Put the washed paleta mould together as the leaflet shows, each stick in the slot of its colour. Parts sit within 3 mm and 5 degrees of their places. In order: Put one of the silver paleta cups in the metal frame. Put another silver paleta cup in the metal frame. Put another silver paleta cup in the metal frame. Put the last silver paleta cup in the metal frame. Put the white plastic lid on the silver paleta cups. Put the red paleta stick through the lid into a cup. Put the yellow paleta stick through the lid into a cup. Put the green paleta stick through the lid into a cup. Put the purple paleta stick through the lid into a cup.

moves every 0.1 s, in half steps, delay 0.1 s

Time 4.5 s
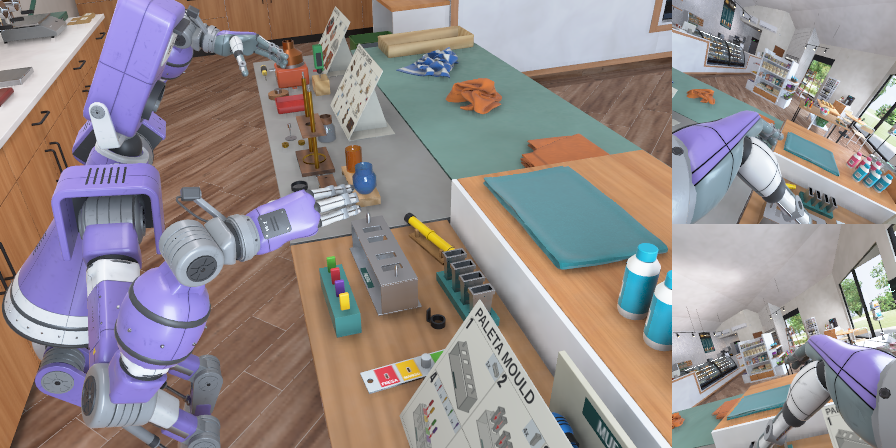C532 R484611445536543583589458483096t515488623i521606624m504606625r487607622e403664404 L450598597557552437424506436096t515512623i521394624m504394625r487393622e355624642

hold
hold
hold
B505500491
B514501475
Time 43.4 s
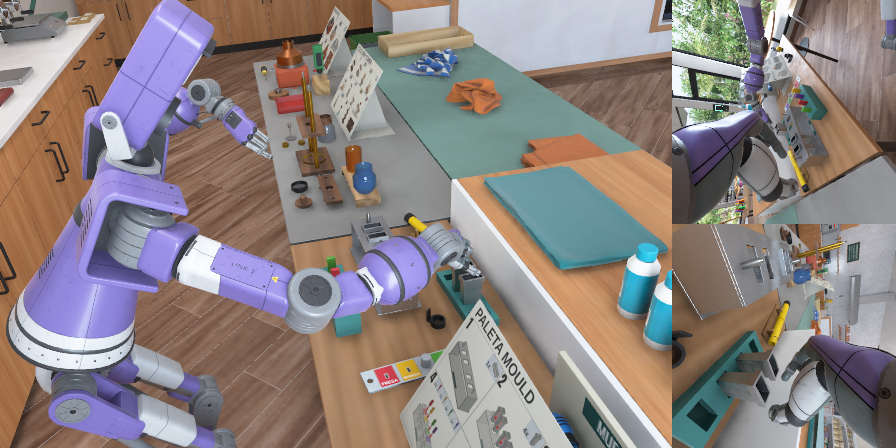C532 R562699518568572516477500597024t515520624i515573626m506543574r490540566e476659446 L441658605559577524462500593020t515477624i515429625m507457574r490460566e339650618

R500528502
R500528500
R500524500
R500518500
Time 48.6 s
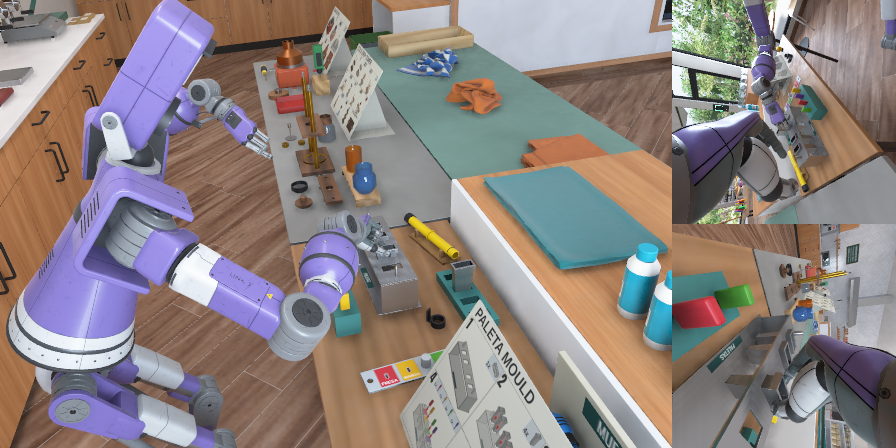C532 R514701544569571516479499598013t515527624i515566626m506544568r490541560e470669442 L441658605559577524462500593020t515477624i515429625m507457574r490460566e339650618

Rt500500499i501500500m500500502r500499502
Rt500499500i500501500m500500502r500499502
Rt500498500i500502500
Rt500498500i500502499
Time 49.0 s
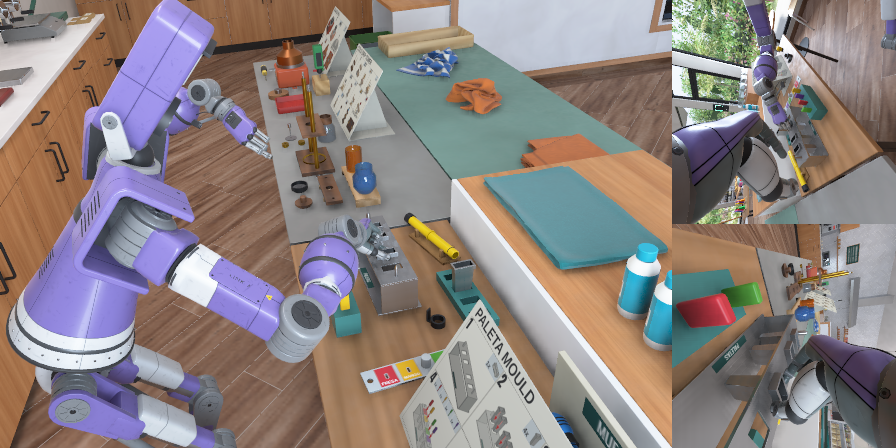C532 R514703544569571516479499598015t515525624i515567626m507544569r490541561e469670442 L441658605559577524462500593020t515477624i515429625m507457574r490460566e339650618

Rt500497500i500503500
Rt500499500i500503500m500500502r500500502
Rr500500503
Rm500500502r500500503
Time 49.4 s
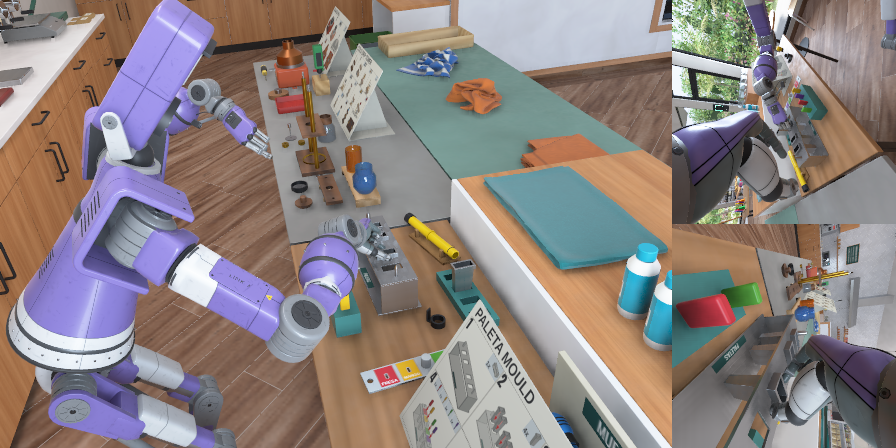C532 R514703544569571516479499598019t515523624i515570626m507544569r490541562e469670442 L441658605559577524462500593020t515477624i515429625m507457574r490460566e339650618

Rm500500502r500500502
Rm500500502r500500502
Rm499500502
hold
R500490500m500500502
R500472500m500500501
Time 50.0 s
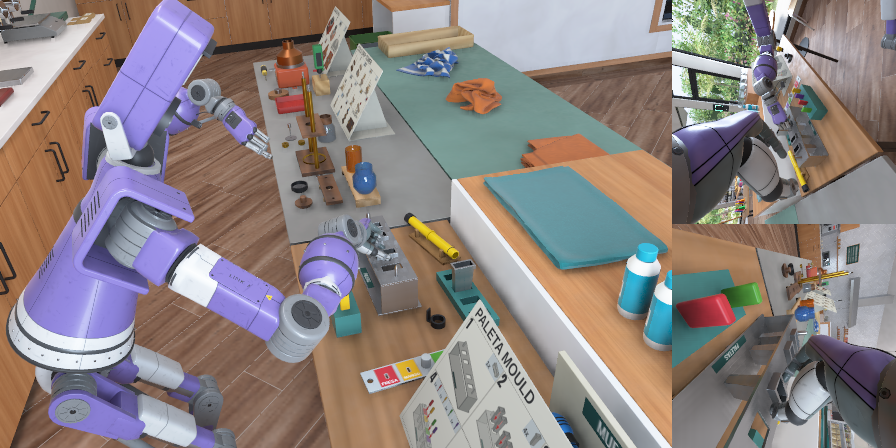C532 R514703544569571516479499598019t515523624i516571626m506544573r490541566e469670442 L441658605559577524462500593020t515477624i515429625m507457574r490460566e339650618

R506458496
R520454493
R545464487
R573472478
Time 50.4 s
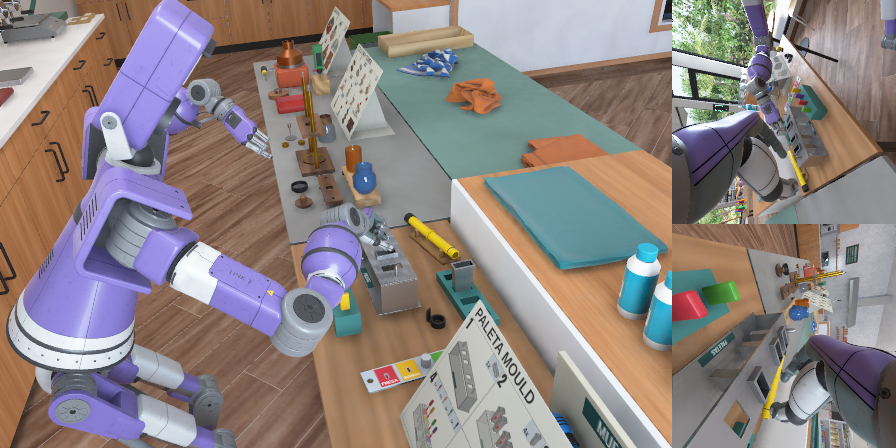C532 R517695543569571516479499598019t515523624i516571626m506544574r490541566e471667441 L441658605560577524462500593020t515477624i515429625m507457574r490460566e339650618

R594480471500498502500t500497501i499503500
R600486468
R602494468t500497500
R600502470498500500500
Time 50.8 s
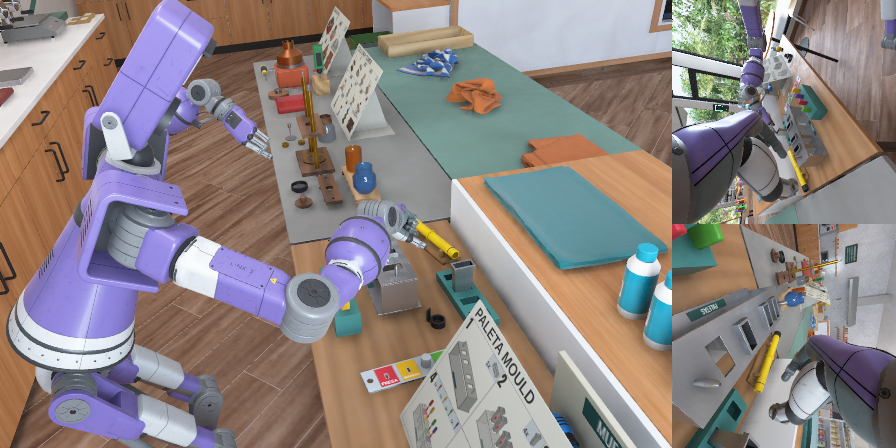C532 R537691537568571516478499598023t514521625i515573626m506544574r490541566e475659441 L441658605560577524462500593020t515477624i515429625m507457574r490460566e339650618

R594510471498498500500
R586518473
R563528480500500500500
R535530490
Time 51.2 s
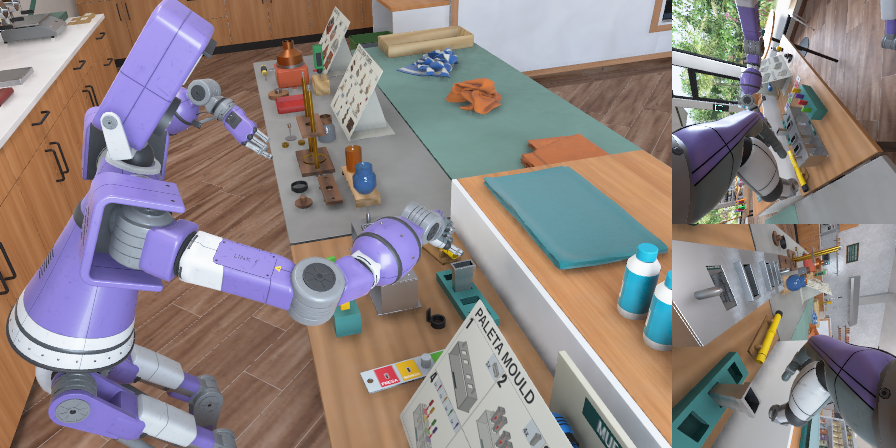C532 R554693532568572516477500597024t514520624i515574626m506544574r490541566e478655448 L441658605559577524462500593020t515477624i515429625m507457574r490460566e339650618

R512526495
R502512498
R500504500
hold
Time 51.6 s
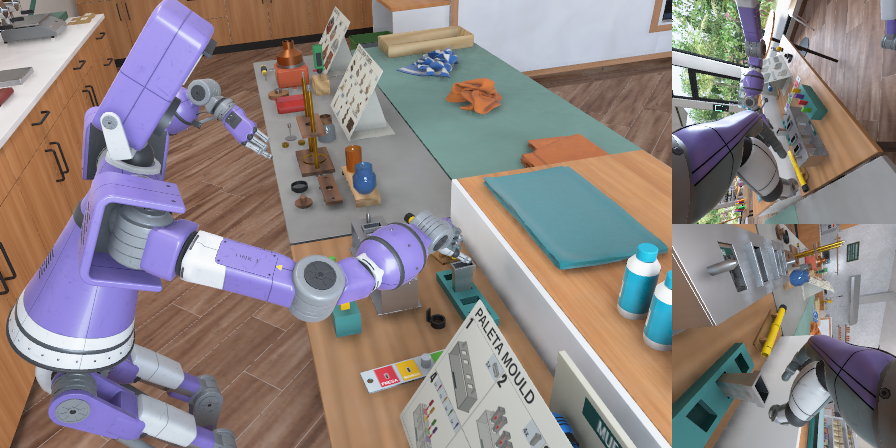C532 R559698530568572516477500597024t514520624i515574626m506544574r490541566e478657452 L441658605559577524462500593020t515477624i515429625m507457574r490460566e339650618

hold
R500512500
R500524500
R500530500
R500528500
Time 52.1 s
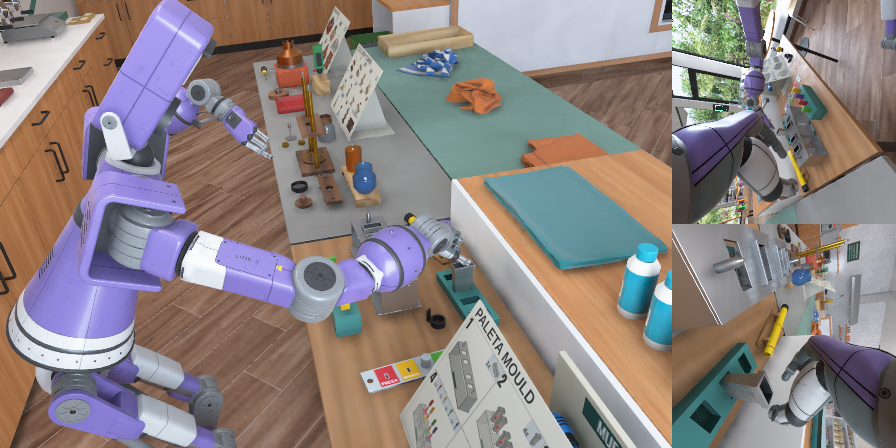C532 R559701530568572516477500597024t514520624i515574626m506544574r490541566e477658453 L441658605559577524462500593020t515477624i515429625m507457574r490460566e339650618

R500526500
R500522500
R500514500
hold
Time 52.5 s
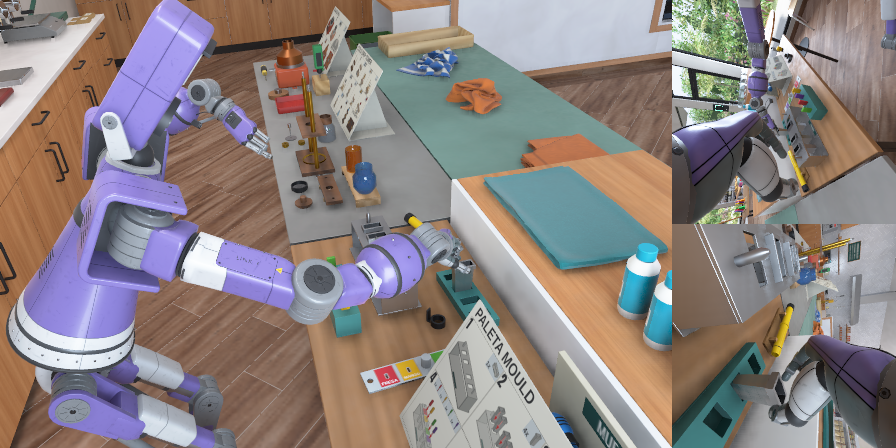C532 R559706530568572516477500597024t514520624i515574626m506544574r490541566e477661454 L441658605559577524462500593020t515477624i515429625m507457574r490460566e339650618

hold
Rt500503500i500496500
Rt500506500i500493500
hold
Rt500505500i500495499
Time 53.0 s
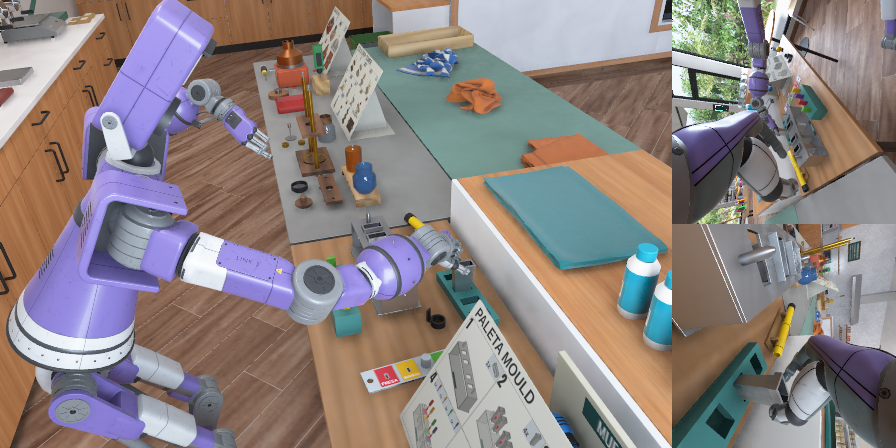C532 R559707530568572516477500597020t515522624i515571626m506544574r490541566e476661455 L441658605559577524462500593020t515477624i515429625m507457574r490460566e339650618

Rt501500500
Rt501504499i501493498m500500499r500500499
Rt501508498i501490498m500500497r500500497
hold
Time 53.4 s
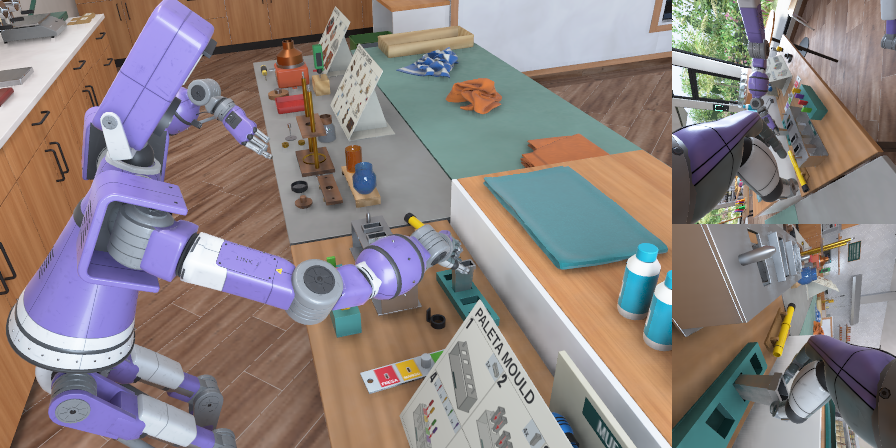C532 R559707530568572516477500597015t515525624i515567625m506544574r490541566e476661455 L441658605559577524462500593020t515477624i515429625m507457574r490460566e339650618

Ri501493498m500500497r500500497
Ri501493498m500500497r500500497
Rm500500497
Rm500500497r500500497
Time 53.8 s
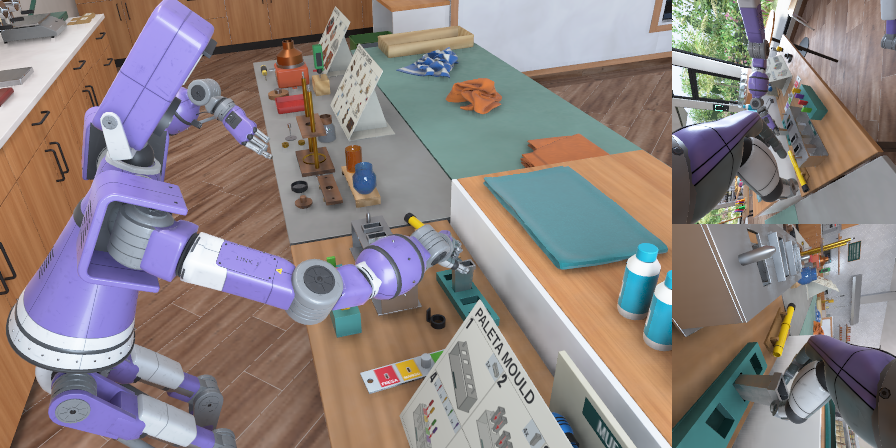C532 R559707530568572516477500597013t515526624i515565625m506544570r490541562e476661455 L441658605559577524462500593020t515477624i515429625m507457574r490460566e339650618

hold
R500498500t500507499m500500497r500501497
R500478500
R500452500t500506499i501494499m500500497r500501498
R496424502m500501498r500501499e513460477
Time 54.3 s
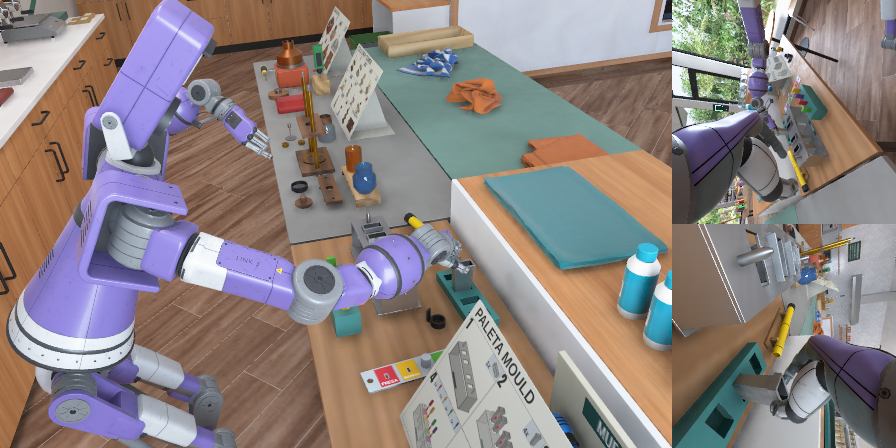C532 R559705530568572516477500597013t515526624i515565625m506544566r490542558e477660454 L441658605559577524462500593020t515477624i515429625m507457574r490460566e339650618

R486408501i501495499m500501499
R462404502
R436420500500500502500m500500501
R418436501r500500501
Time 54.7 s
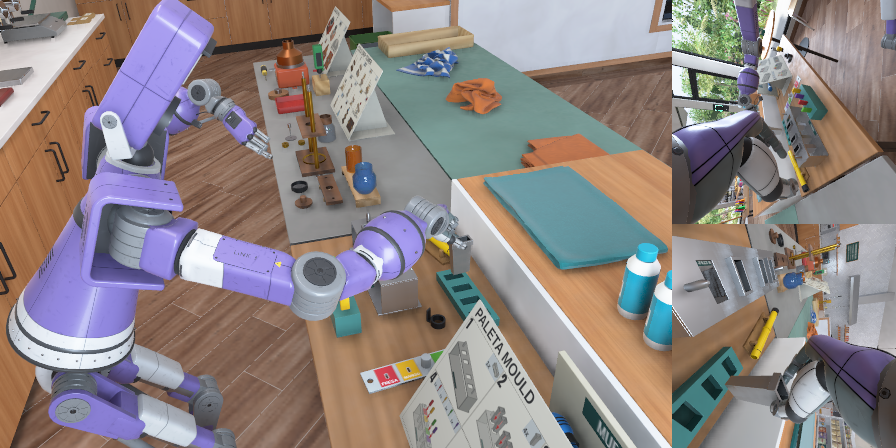C532 R557689530568571516477500597014t515526624i516565625m506545564r490542557e479652447 L441658605559577524462500593020t515477624i515429625m507457574r490460566e339650618

R404452504
R395468506500502502500
R394484504
R400500504
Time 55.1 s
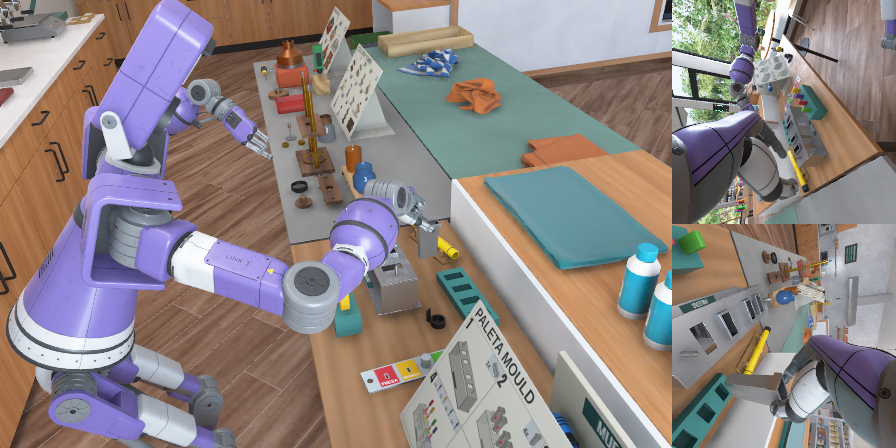C532 R535676531568572515478500598014t515526624i516565625m506545565r490542558e477649435 L441658605560577524462500593020t515477624i515429625m507457574r490460566e339650618

R414512505500502500500
R446524503
R474530502500500502500e494510494
R492520502
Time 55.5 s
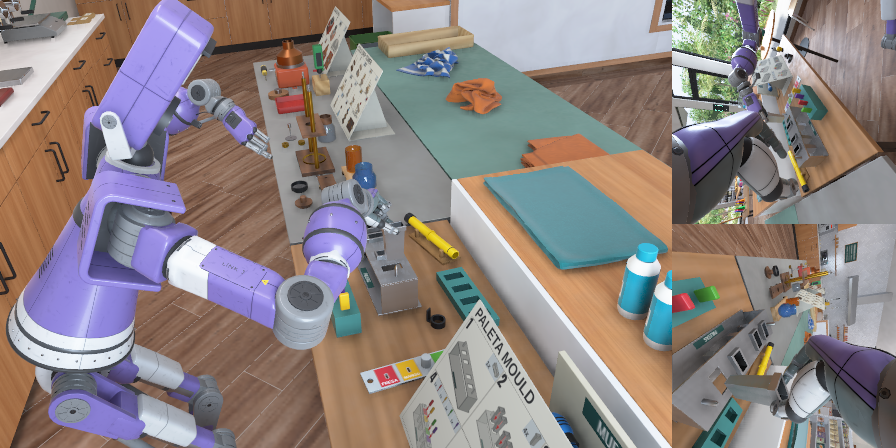C532 R517678532568572514480500598014t515526624i516565625m506545565r490542558e474652430 L440658605560577524462500593020t515477624i515429625m507457574r490460566e339650618

hold
hold
hold
R502516500
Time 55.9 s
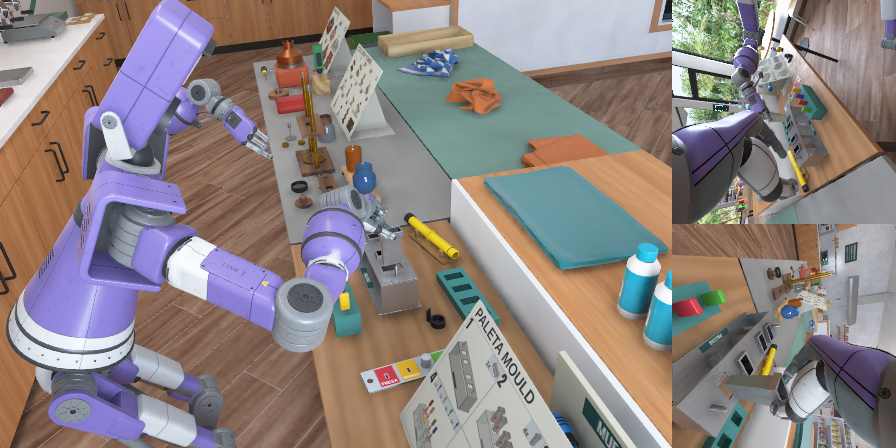C532 R516680532568572514480500598014t515526624i516565625m506545565r490542558e474653430 L441658605560577524462500593020t515477624i515429625m507457574r490460566e339650618

R502530502502502498500
R500540502
R498544500
R498552500
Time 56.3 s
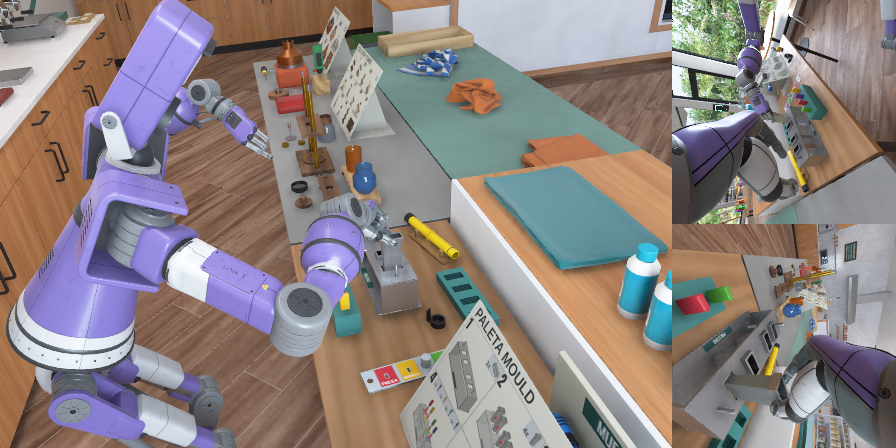C532 R517686532568572514480499598014t515526624i516565625m506545565r490542558e472656430 L441658605559577524462500593020t515477624i515429625m507457574r490460566e339650618

R500558500
R500554500
R500548500
R498538500
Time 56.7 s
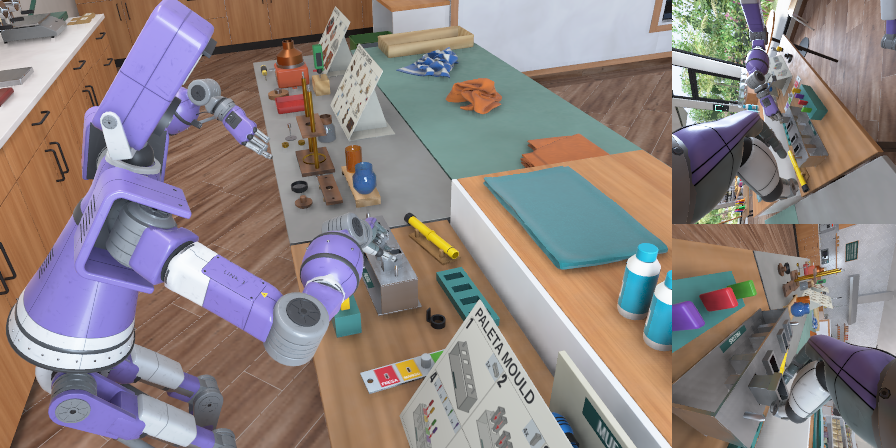C532 R517697532568572514480499598014t515526624i516565625m506545565r490542558e470661430 L441658605559577524462500593020t515477624i515429625m507457574r490460566e339650618

R500528500t501504499i500496499
R500514500t500501500i500499500
Rt500499500i500501500
Rt499498500
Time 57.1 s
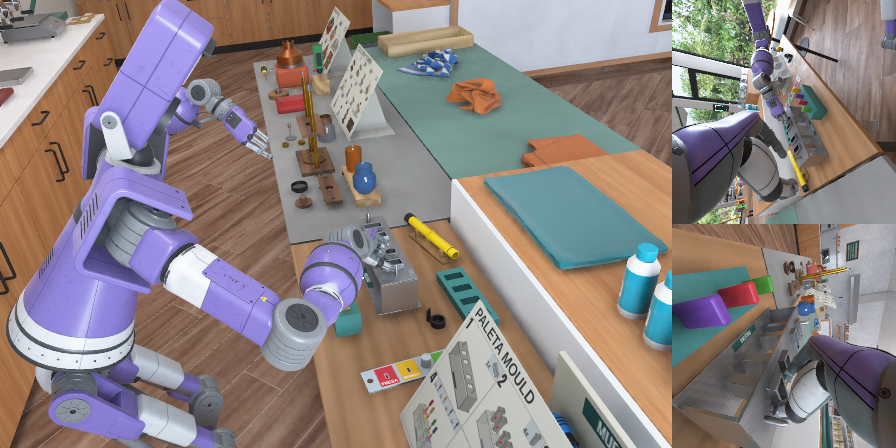C532 R517703532568572514480499598014t515526624i516566625m506545565r490542558e469664431 L441658605559577524462500593020t515477624i515429625m507457574r490460566e339650618

Rt500498500i500502500
Rt500497500i500502500
Rt500499500i500502500
Ri500502500m500499504r500499503
Ri500502500m500500506r500499505
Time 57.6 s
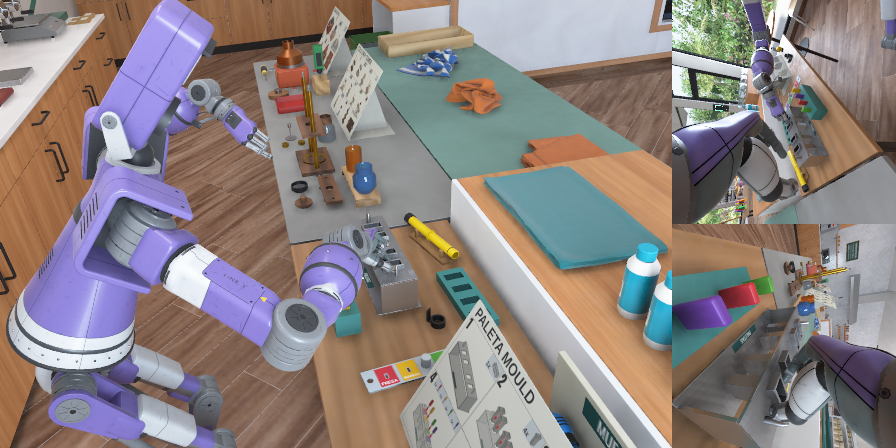C532 R516703532568572514480499598019t515523624i516569625m506545565r490542558e469664431 L441658605559577524462500593020t515477624i515429625m507457574r490460566e339650618

Rm500499507r500499505
Rm500500502r500499505
Ri499500500m500500502
Rm500500502
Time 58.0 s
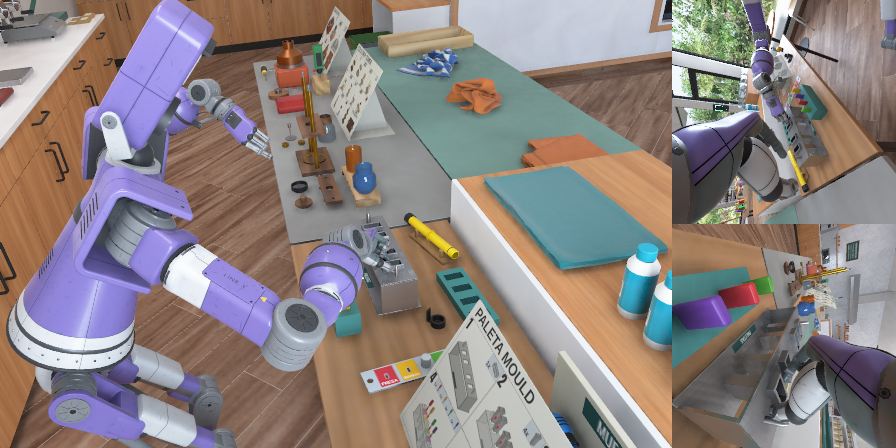C532 R516703532568572514480499598019t515523624i516571626m506544571r490541564e469664431 L441658605559577524462500593020t515477624i515429625m507457574r490460566e339650618

R500498500r500500501
R500480500m500500502
R500460498
R503444490
R505440476500498502500
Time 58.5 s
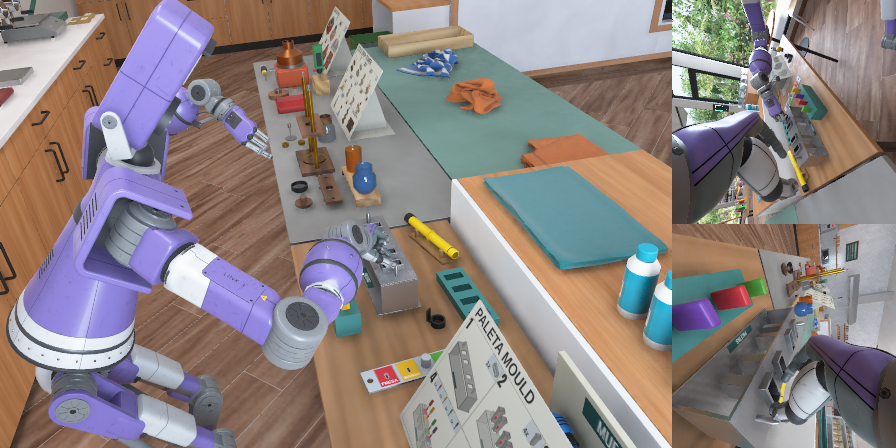C532 R516699532568572515480499598019t515523624i515571626m506543573r490541566e470662430 L441658605559577524462500593020t515477624i515429625m507457574r490460566e339650618

R513452453500496504500
R516474429498494504500
R519496413498492506500
R522512405498490508500
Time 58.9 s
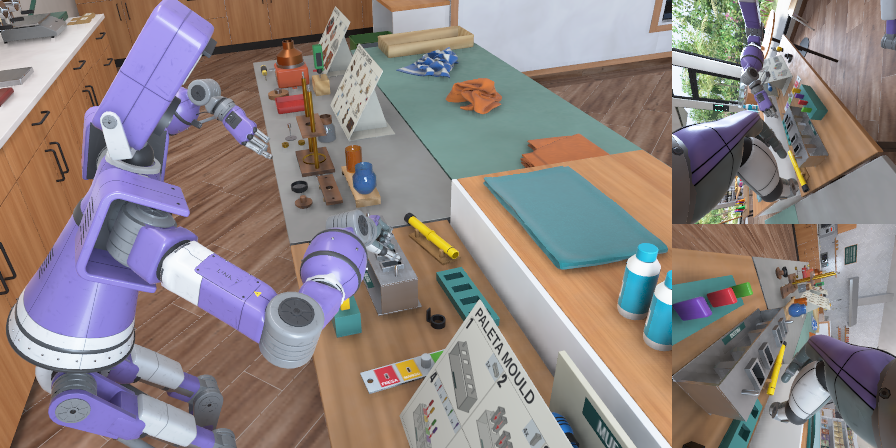C532 R518690522567573516478499598019t515523624i515571626m506543574r490541566e469654422 L441658605560577524462500593020t515477624i515429625m507457574r490460566e339650618

R524526403498490508500
R524536403498492506500
R522540407498492506500
R519542409498492506500
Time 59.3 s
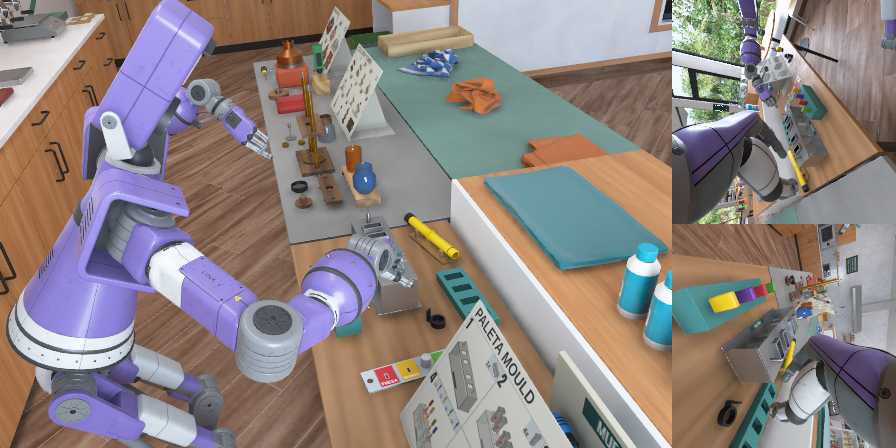C532 R522693504562576519472499596019t515523624i515571626m506543574r490541566e462647409 L441658605560577524462500593020t515477624i515429625m507457574r490460566e339650618

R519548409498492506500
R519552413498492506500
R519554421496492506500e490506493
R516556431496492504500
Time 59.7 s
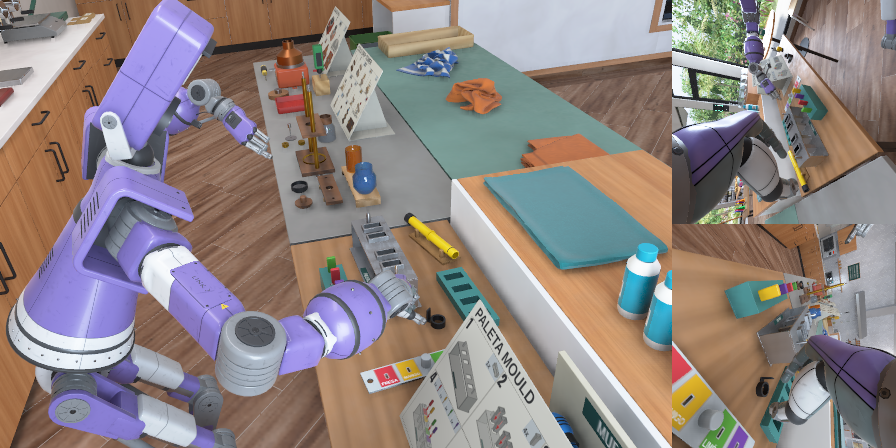C532 R527704483557579521466499594019t515523624i515571626m506543574r490541566e456647404 L441658605560577524462500593020t515477624i515429625m507457574r490460566e339650618

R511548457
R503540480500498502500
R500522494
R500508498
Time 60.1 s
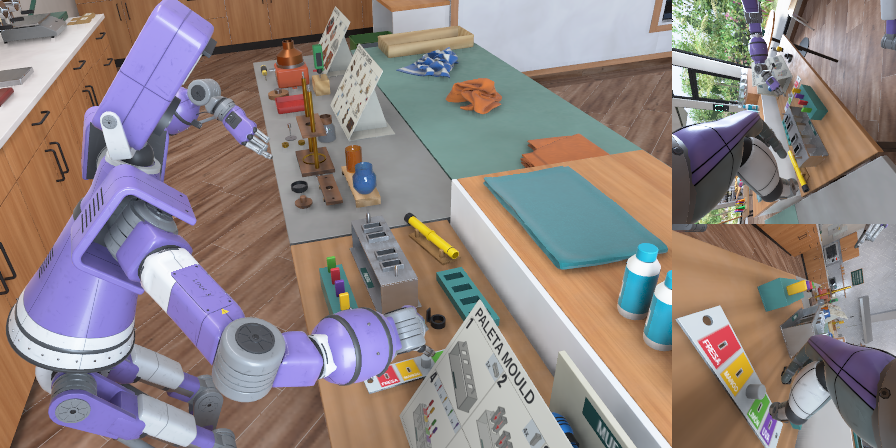C532 R529715472555581523462500593019t515523624i515571626m506543574r490541566e456650404 L441658605560577524462500593020t515477624i515429625m507457574r490460566e339650618

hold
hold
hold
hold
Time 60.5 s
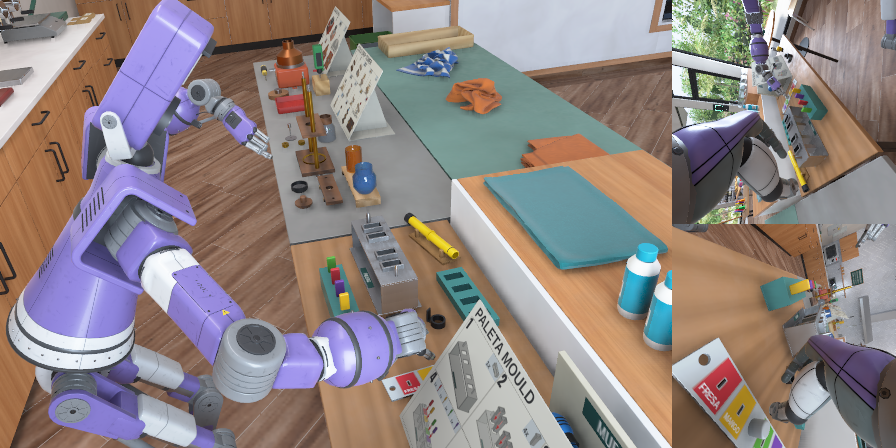C532 R529716472554581522462500593019t515523624i515571626m506543574r490541566e456651404 L441658605559577524462500593020t515477624i515429625m507457574r490460566e339650618

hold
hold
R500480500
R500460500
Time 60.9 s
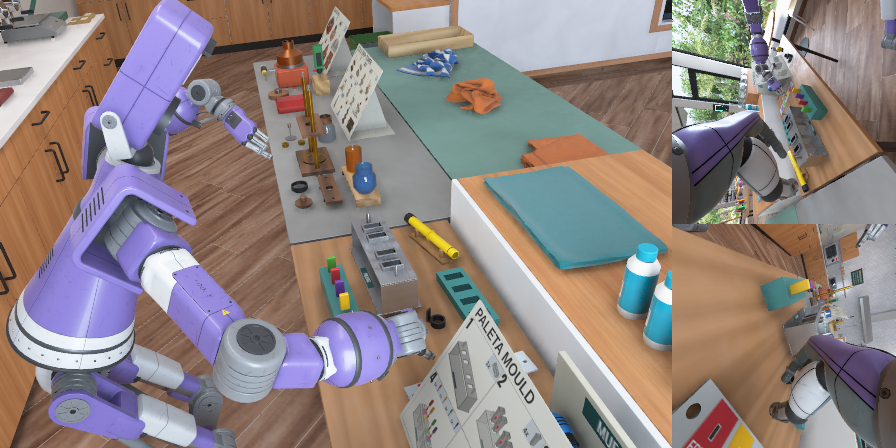C532 R529716472554581522462500593019t515523624i515571626m506543574r490541566e456651404 L441658605559577524462500593020t515477624i515429625m507457574r490460566e339650618

R494444502
R488432503500500498500
R478418505500500496500
R467412508502500496500
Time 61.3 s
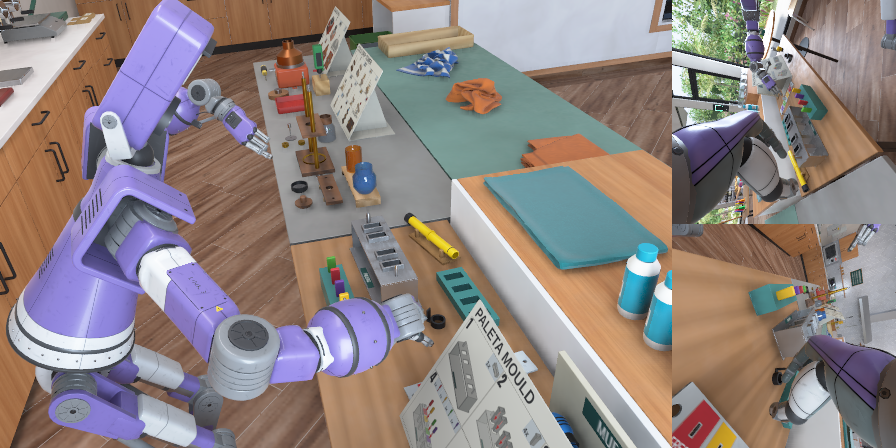C532 R528705472555580522462500593019t515523624i515571626m506543574r490541566e454645401 L441658605559577524462500593020t515477624i515429625m507457574r490460566e339650618

R461412508502500496500
R459412510502498496500
R457416509502498496500
R459428510502500496500
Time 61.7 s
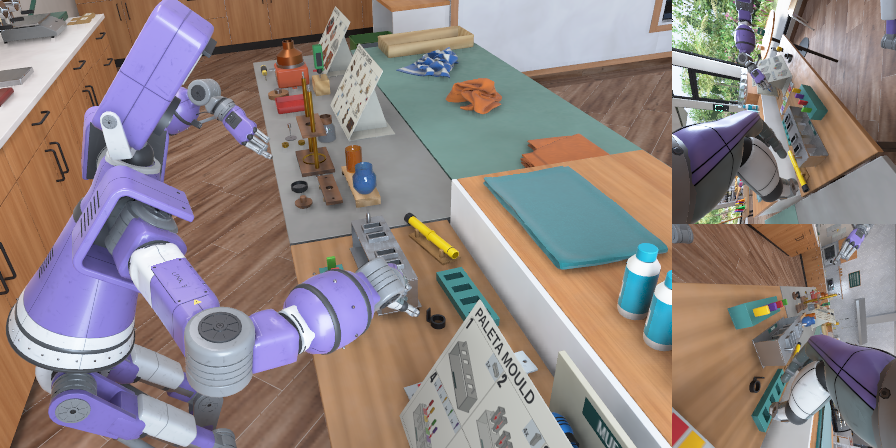C532 R520685474558578523462501593019t515523624i515571626m506543574r490541566e448636395 L441658605560577524462500593020t515477624i515429625m507457574r490460566e339650618

R465448510
R471468508
R484486503
hold
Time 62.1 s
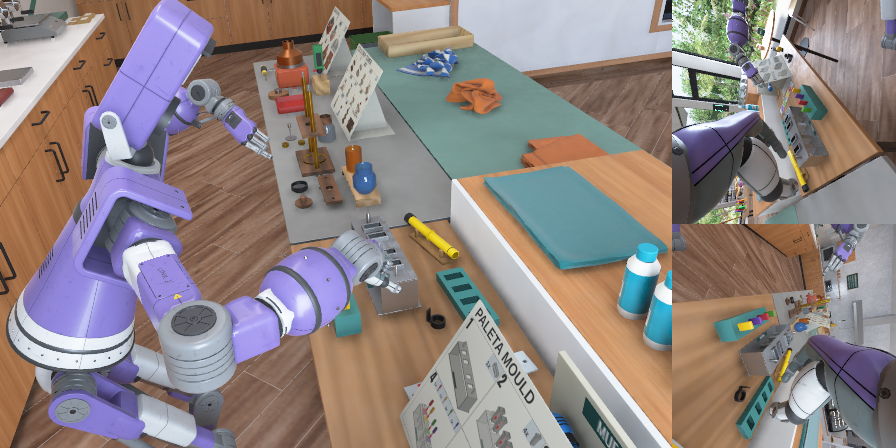C532 R512673476560577523463501593019t515523624i515571626m506543574r490541566e443630391 L440658605560577524462500593020t515477624i515429625m507457574r490460566e339650618

hold
hold
hold
B500500499
B502502493
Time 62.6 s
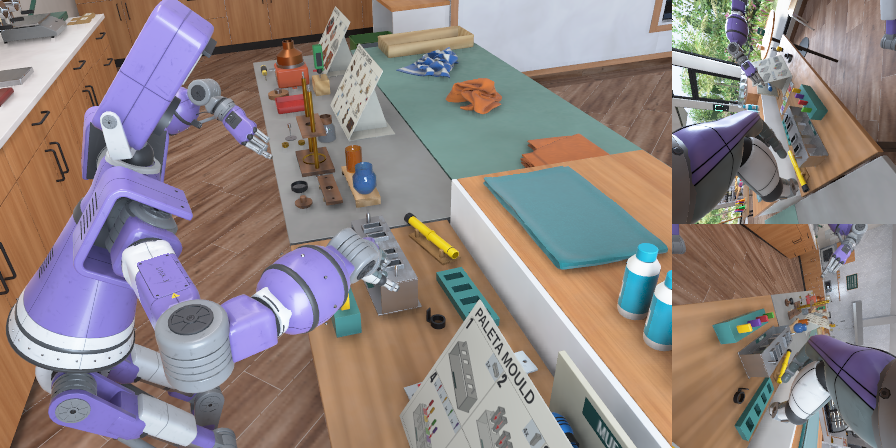C532 R512673476559577524462500593019t515523624i515571626m506543574r490541566e443630391 L441658605560577524462500593020t515477624i515429625m507457574r490460566e339650618

B506505481
B510507468
B513510456
B516512445
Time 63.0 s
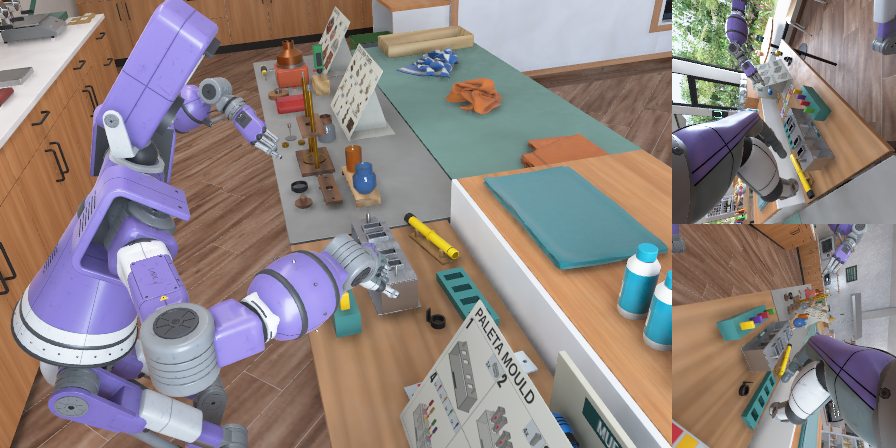C532 R512673470561577520469500595019t515523624i515571626m506543574r490541566e439630390 L449658603561577520468500595020t515477624i515429625m507457574r490460566e347650622

B519514435
B520515430
B521515427
B523516423
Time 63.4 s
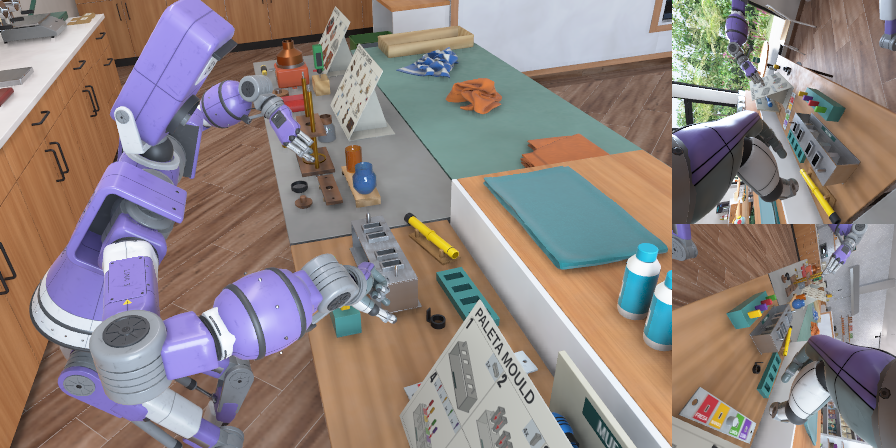C532 R509673451564577507488500599019t515523624i515571626m506543574r490541566e423630388 L474658594564577508488500599020t515477624i515429625m507457574r490460566e375650632

B522516426
B521515429
B519513437
B516512443
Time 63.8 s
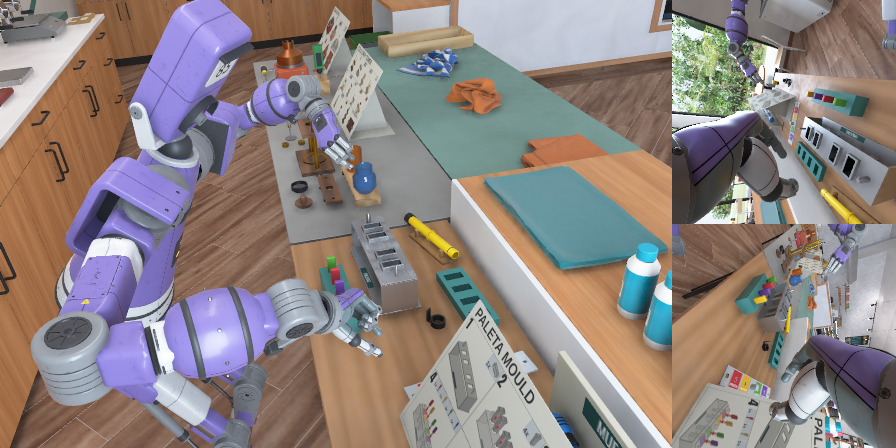C532 R502673432564577493510500600019t515523624i515571626m506543574r490541566e404630388 L499658579564577494510500600020t515477624i515429625m507457574r490460566e412650638

B513510453
B510507466
B506505479
hold
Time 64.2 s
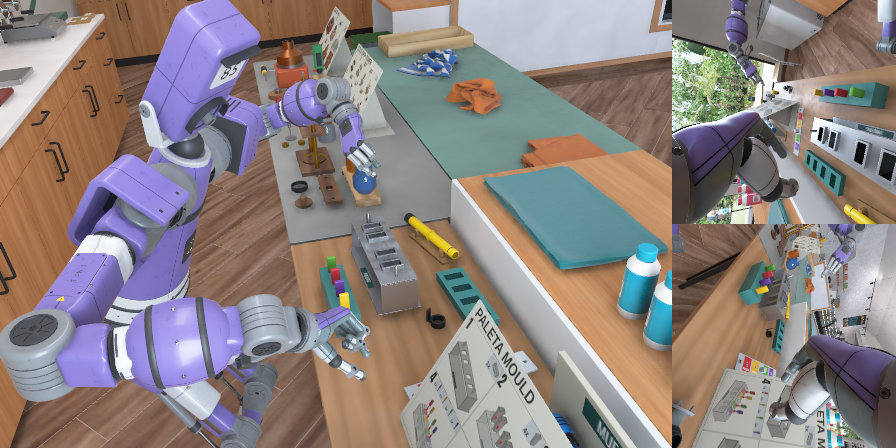C532 R496673421562577485523500597019t515523624i515571626m506543574r490541566e392630391 L512658567563577486522500597020t515477624i515429625m507457574r490460566e436650637

hold
hold
hold
hold
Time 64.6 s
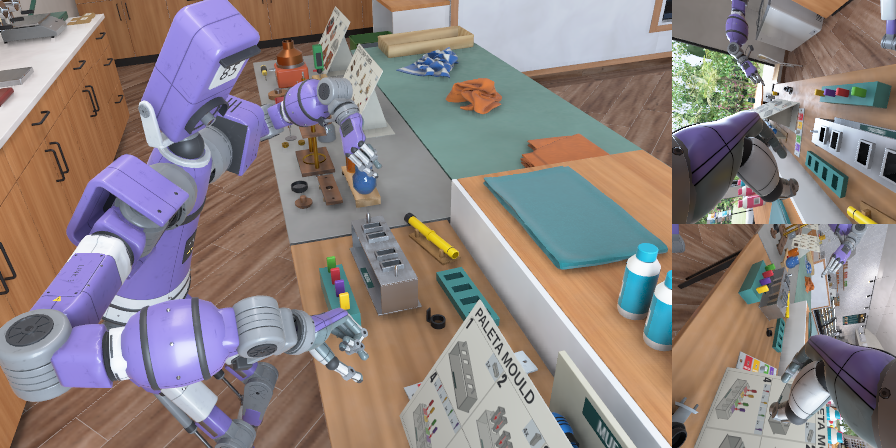C532 R496673421562577485523500597019t515523624i515571626m506543574r490541566e391630391 L512658567563577485523500597020t515477624i515429625m507457574r490460566e438650636

E503500
E520502
E550506
E584512
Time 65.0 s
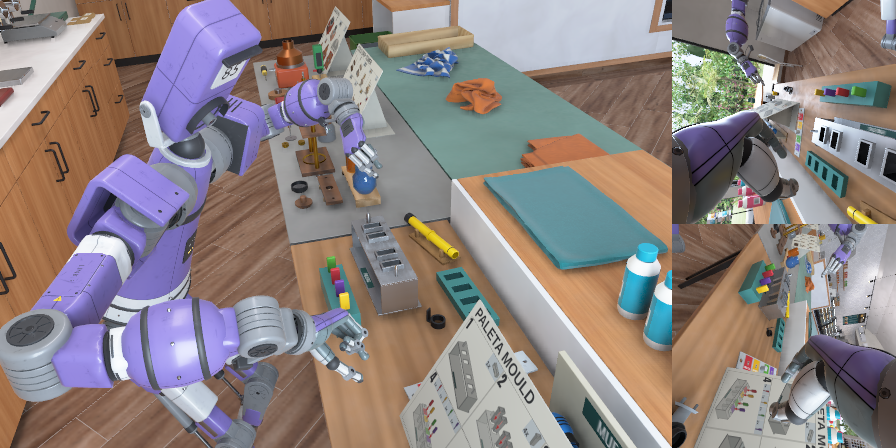C532 R496673421562577485523500597019t515523624i515571626m506543574r490541566e391630392 L512658567563577485523500597020t515477624i515429625m507457574r490460566e438650636

E612516
E625518
E622517
E601514
